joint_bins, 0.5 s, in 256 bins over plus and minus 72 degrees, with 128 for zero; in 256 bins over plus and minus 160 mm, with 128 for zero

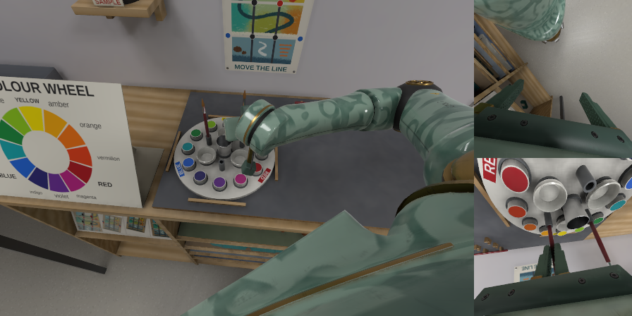R joints 58 52 -74 135 60 -123 136, 461 -246 936, 66 -24 -71, 35 94 1, 8. L joints -24 12 -2 109 34 -84 40, 223 275 625, 10 -2 -100, -16 99 -4, 110. Torso joints 322. Base. Head -30 55. Camera 134 -36 1347, 50 -29 -82, -50 -87 0

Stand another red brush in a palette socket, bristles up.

127 128 126 126 123 132 127 0 128 128 128 128 128 128 128 255 128 128 128 128 128 128
